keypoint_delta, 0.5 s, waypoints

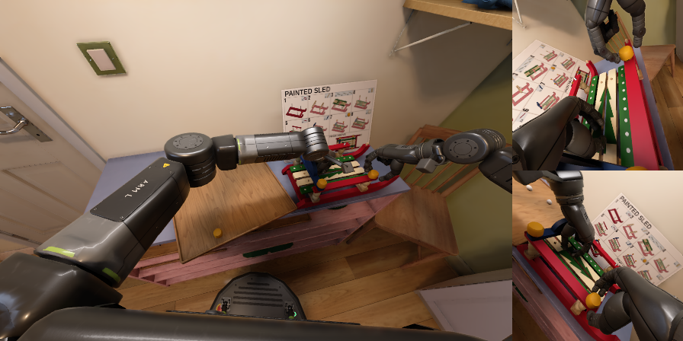R 395 446 352, 0 100 -1, -49 1 87, 33, tips 14 23 124, 24 70 125, 6 71 125, -10 40 65, -22 40 57. L 236 501 400, 0 100 0, -74 0 -67, 16, tips 14 -31 124, 23 -62 125, 6 -62 125, -10 -40 66, -21 -39 60. Base. Head 3 49. Camera 580, 0 77 63, 100 0 0

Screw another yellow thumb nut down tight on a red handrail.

R501500500505501514489499491t501502500i500498500m500498500r500500501l501499502 L497518499492499494505500506t502508502i501500500m501499501r500500499l500500499 B500500500
